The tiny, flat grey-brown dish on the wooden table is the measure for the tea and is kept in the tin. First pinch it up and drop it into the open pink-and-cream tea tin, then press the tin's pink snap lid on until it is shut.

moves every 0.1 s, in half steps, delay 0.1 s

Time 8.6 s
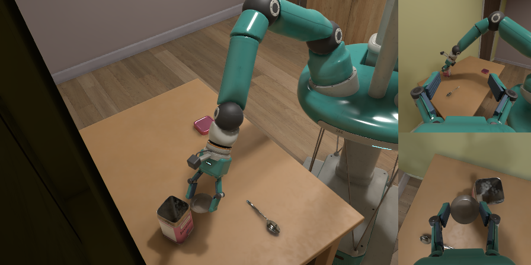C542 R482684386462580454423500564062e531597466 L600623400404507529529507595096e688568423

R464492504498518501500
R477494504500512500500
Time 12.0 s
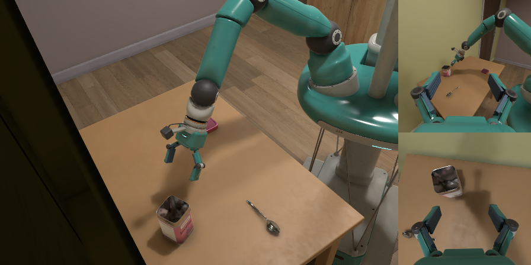C542 R471684417464583457430506571096e526590486 L600623400404507529529507595096e688568423

R524506608498502494500
R524510608
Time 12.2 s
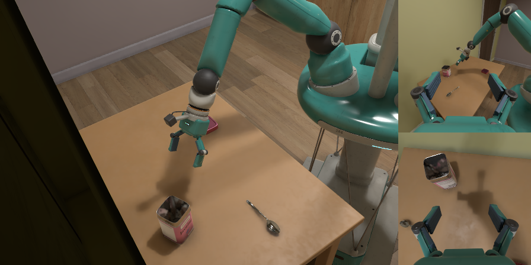C542 R474685428466583457430508571096e527586493 L600622400404507529529507595096e688568423

R522510610499504498500
R524510608497506500500
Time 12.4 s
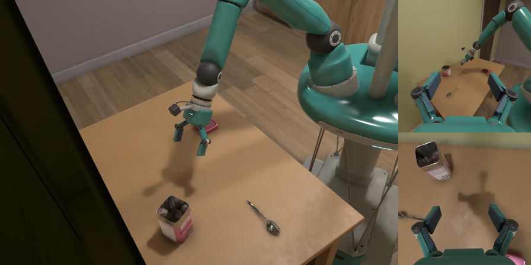C542 R476686440466583457431509572096e529583500 L600623400404507529529507595096e688568423

R522512607498506501500
R522514607500506503500
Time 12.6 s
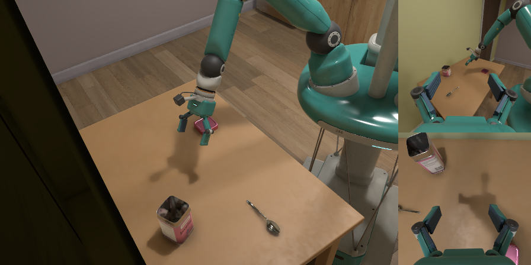C542 R478687451464583456433510573096e530581506 L600622400404507529529507595096e688568423

R521518605501508504500
R520524607502510506500
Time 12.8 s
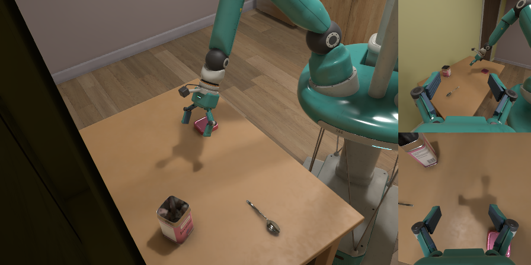C542 R481690465461582458435508576096e532580511 L600622400404507529529507595096e688568423

R517532604504510505500
R517540601504510505500
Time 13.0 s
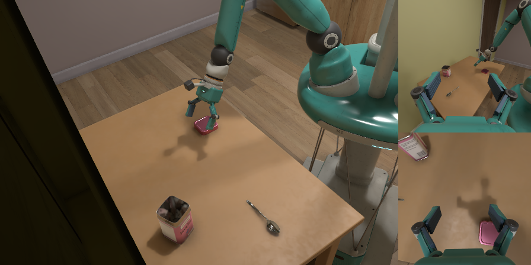C542 R483694476458581460438506578096e532580516 L600622400404507529529507595096e688568423

R518550595505512503500
R517556588505512503500
